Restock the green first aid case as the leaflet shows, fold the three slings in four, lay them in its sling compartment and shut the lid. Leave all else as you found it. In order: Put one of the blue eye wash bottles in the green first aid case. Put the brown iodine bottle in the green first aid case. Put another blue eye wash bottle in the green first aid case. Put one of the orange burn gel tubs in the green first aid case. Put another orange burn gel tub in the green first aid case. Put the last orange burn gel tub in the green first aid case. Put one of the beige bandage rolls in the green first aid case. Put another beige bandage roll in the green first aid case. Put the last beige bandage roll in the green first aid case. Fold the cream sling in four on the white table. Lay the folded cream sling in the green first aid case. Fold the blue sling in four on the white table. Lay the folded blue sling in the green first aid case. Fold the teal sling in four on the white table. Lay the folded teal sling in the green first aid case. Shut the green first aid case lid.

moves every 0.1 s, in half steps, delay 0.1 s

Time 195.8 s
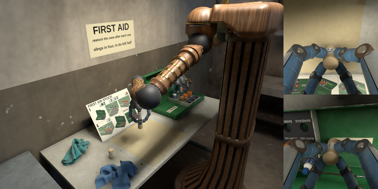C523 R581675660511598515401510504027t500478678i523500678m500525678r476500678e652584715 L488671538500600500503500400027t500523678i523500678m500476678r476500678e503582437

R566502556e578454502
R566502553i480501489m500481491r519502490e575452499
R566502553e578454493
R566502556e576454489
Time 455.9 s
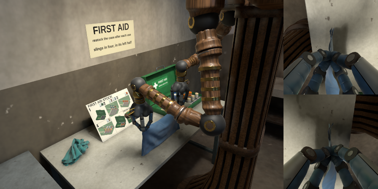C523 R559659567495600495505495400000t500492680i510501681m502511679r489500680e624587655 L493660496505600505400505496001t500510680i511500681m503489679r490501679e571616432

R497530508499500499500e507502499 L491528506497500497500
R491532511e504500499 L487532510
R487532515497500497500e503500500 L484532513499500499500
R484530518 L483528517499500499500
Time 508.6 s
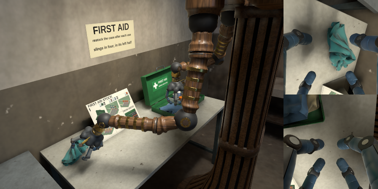C523 R558669598500600499489500401045t500468679i532500679m500532679r468500679e651597645 L403683487441578523421452462110t500564679i564500679m500435679r436500679e546619448

hold
hold
hold
hold
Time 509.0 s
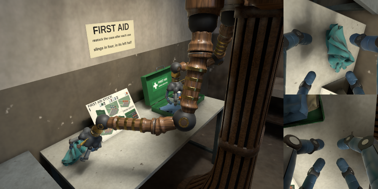C523 R558669598500600500489500401045t500468679i532500679m500532679r468500679e651597645 L401684486440577524422451462110t500564679i564500679m500435679r436500679e544619447

R501500499
R503500500 L504500501
R504502501
L504498501
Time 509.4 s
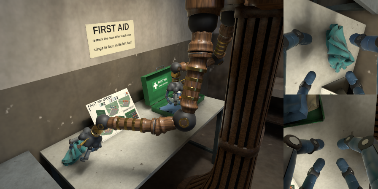C523 R557669598500600500489500401045t500468679i532500679m500532679r468500679e651597645 L401684486440577524422451462110t500564679i564500679m500435679r436500679e545619447

hold
hold
hold
L503500500t500494500i494500500m500506500r506500500
L500502500501498501500t500489500i488500500m500512500r511500500
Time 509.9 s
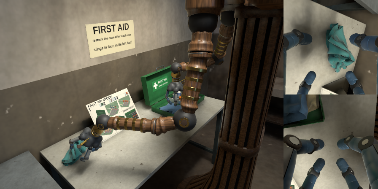C523 R558669598500600499489499401045t500468679i532500679m500532679r468500679e651597645 L401684486440577524422451462110t500564679i564500679m500435679r436500679e545619447

L499506501503498503500t500488500i487500500m500512500r512500500
L499510501504498504500t500487500i487500500m500513500r512500500
L497514500506498506500t500487500i487500500m500513500r512500500
L496516499506498506500t500487500i487500500m500513500r512500500
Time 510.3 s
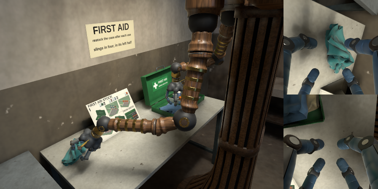C523 R558669598500600499489500401045t500468679i532500679m500532679r468500679e651597645 L400687487438575525423450459080t500549679i549500679m500449679r449500679e545619448

L494516500504498507500t500487500i487500500m500513500r513500500
L496516501504498507500t500487500i486500500m500513500r513500500e496498496
L496516501506498506500t500489499i488500499m500513499r513500499e492494489
L494516500506496506500t500494499i493500499m500507499r506500499e489494486
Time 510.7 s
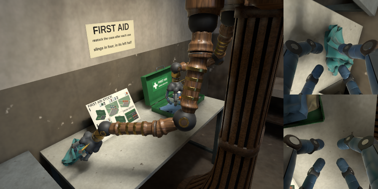C523 R558669598500600499489499401045t500468679i532500679m500532679r468500679e651597645 L398691487435571526426448456048t500532679i534500680m500465680r464500679e545619448

L496516501506496506500t500497500i496500500m500506500r506500500e489494486
L494516500506498506500t500498499i496500498m500504498r503500498e487494487
L494516500504498507500t500493497i489500495m500510495r510500496e485492487
L494516503503498506500t500499499i498500499m500502499r502500499e483492489
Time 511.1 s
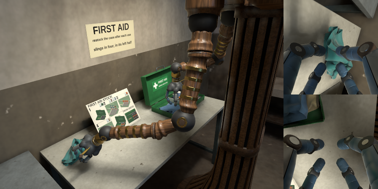C523 R558669598500600499489499401045t500468679i532500679m500532679r468500679e651597645 L396695487431567528430447453035t500527678i527500678m500473678r472500678e543617445

L493518501503498503500t500502502i503500502m500498502r499500502e480494494
L491518503503498503500t500504502e477494500
L491516506e476494501
L491516506e475494503
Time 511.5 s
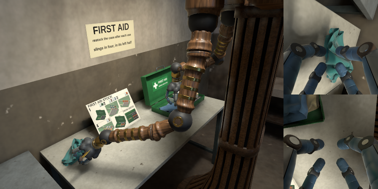C523 R558669598500600500489500401045t500468679i532500679m500532679r468500679e651597645 L394699488429564528432446451035t500528679i527500679m500473679r472500679e539616443

L493518504e473494504
L491518503e475494505
L490516504e472494505
L491514506e472492505
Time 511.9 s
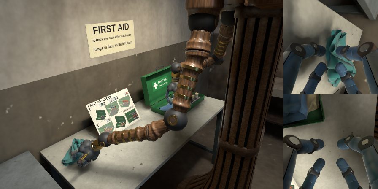C523 R558669598500600500489500401045t500468679i532500679m500532679r468500679e651597645 L391704489429564528432446451036t500528679i528500679m500473679r472500679e534615443

L489512506e470490507
L487512507e466490508
L484510507e467490510
L483506506e466490511
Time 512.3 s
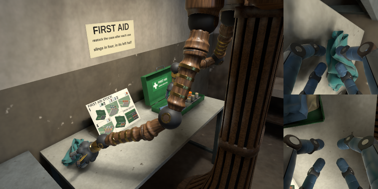C523 R558669598500600500489500401045t500468679i532500679m500532679r468500679e651597645 L388707490429564528432446451036t500528679i528500679m500473679r472500679e527613444

L483506508e466488511
L483504508e466488511
L484502507e469488511
L487500507e473490513
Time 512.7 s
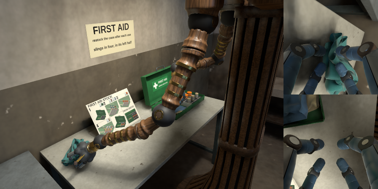C523 R558669598500600500489500401045t500468679i532500679m500532679r468500679e651597645 L383709492429564528432446451036t500528679i528500679m500473679r472500679e520610446

L493498504e480492508
L496498501e486494506
Le491498506
hold
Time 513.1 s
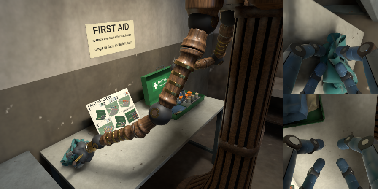C523 R558669598500600500489500401045t500468679i532500679m500532679r468500679e651597645 L381709493429564528432446451036t500528679i528500679m500473679r472500679e516608447

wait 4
L503496500
hold
hold
Lt500498500i497500500m500503500r503500500
Lt500495500i494500500m500505500r505500500
Lm500505500r505500500
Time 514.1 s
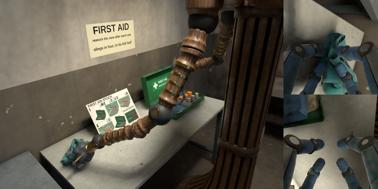C523 R558669598500600500489500401045t500468679i532500679m500532679r468500679e651597645 L381709493429564528432446451035t500528679i528500679m500473679r472500679e517609447

Lt500495500i494500500m500506500r506500500
Lt500495500i494500500m500506500r506500500
Li494500500m500506500r506500500
Lt500495500i494500499m500506499r506500499
